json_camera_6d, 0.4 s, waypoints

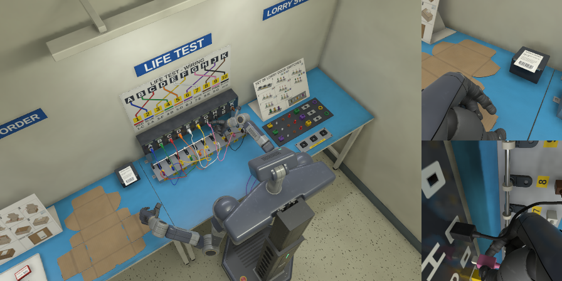R -1 -102 2072, -99 -10 13, 5 55 84, 4, tips 15 33 124, 16 59 125, 7 45 63, -10 43 56, -22 42 51. L -326 375 1775, 14 -12 98, 99 11 -13, 12, tips 15 -28 125, 15 -66 125, 7 -43 74, -10 -40 66, -22 -40 59. Base. Camera 1855, -5 -54 -84
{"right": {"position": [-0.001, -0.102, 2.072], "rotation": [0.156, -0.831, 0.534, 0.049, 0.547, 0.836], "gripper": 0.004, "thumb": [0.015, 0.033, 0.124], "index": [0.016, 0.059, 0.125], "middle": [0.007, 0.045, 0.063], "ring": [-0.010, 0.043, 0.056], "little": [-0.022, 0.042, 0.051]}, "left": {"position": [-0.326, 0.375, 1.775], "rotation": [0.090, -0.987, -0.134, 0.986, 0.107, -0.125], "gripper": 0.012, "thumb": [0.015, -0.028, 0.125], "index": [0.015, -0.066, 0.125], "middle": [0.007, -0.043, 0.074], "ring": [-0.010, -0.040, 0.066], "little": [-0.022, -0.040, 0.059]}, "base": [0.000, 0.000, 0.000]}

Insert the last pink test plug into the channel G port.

{"right": {"position": [-0.006, -0.107, 2.075], "rotation": [0.140, -0.819, 0.557, 0.050, 0.568, 0.822], "gripper": 0.000, "thumb": [0.017, 0.049, 0.119], "index": [0.019, 0.042, 0.119], "middle": [0.007, 0.045, 0.063], "ring": [-0.010, 0.044, 0.055], "little": [-0.021, 0.041, 0.051]}, "left": {"position": [-0.326, 0.375, 1.775], "rotation": [0.091, -0.987, -0.133, 0.986, 0.108, -0.125], "gripper": 0.012, "thumb": [0.015, -0.028, 0.125], "index": [0.015, -0.066, 0.125], "middle": [0.007, -0.043, 0.074], "ring": [-0.010, -0.040, 0.067], "little": [-0.022, -0.040, 0.059]}, "base": [0.000, 0.000, 0.000]}
